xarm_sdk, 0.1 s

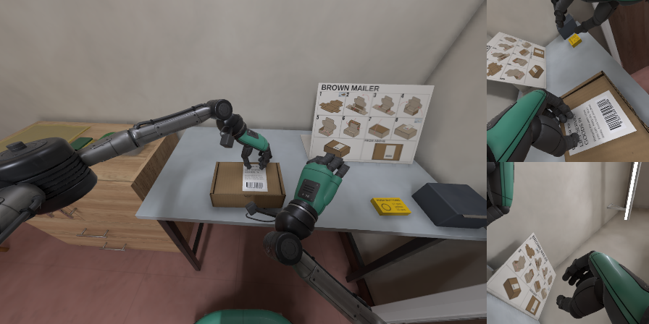R 433 -207 170, 57 -72 -40, 48 -10 87, 26, tips 15 26 125, 21 67 126, 4 67 125, -13 68 122, -27 70 109. L 542 -41 89, 1 1 -100, -9 100 1, 26, tips 15 -27 124, 21 -68 126, 4 -68 126, -13 -68 121, -28 -70 109. Base. Head 0 34. Camera 154 0 471, 73 0 -69, 0 -100 0
right.set_servo_cartesian([433.3, -206.9, 170.0, 114.5, 16.7, 46.2])
right.set_gripper_position(228)
right.move_thumb(15.0, 26.4, 124.8)
right.move_index(20.8, 67.2, 125.6)
right.move_middle(4.0, 67.1, 125.5)
right.move_ring(-12.6, 68.2, 121.9)
right.move_little(-27.4, 69.9, 109.4)
left.set_servo_cartesian([542.0, -40.6, 88.6, 179.7, 0.5, -174.6])
left.set_gripper_position(232)
left.move_thumb(15.3, -26.7, 124.5)
left.move_index(21.0, -67.6, 126.1)
left.move_middle(3.8, -68.2, 125.7)
left.move_ring(-12.5, -68.2, 121.4)
left.move_little(-27.7, -69.9, 109.0)
base.move(0.0, 0.0, 0.0)
head.move(-0.1, 34.5)

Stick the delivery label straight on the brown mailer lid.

right.set_servo_cartesian([439.4, -214.9, 173.8, 114.4, 16.8, 46.1])
right.set_gripper_position(231)
right.move_thumb(15.2, 26.1, 124.8)
right.move_index(20.8, 67.6, 125.6)
right.move_middle(4.1, 67.1, 125.5)
right.move_little(-27.4, 70.1, 109.5)
left.set_servo_cartesian([541.9, -38.1, 76.6, 178.4, 0.1, -174.7])
left.set_gripper_position(275)
left.move_thumb(15.3, -26.0, 124.5)
left.move_index(20.9, -70.6, 126.7)
left.move_middle(4.1, -74.7, 127.9)
left.move_ring(-12.5, -68.7, 121.4)
left.move_little(-27.7, -69.8, 109.0)
base.move(-0.2, 0.0, 0.0)
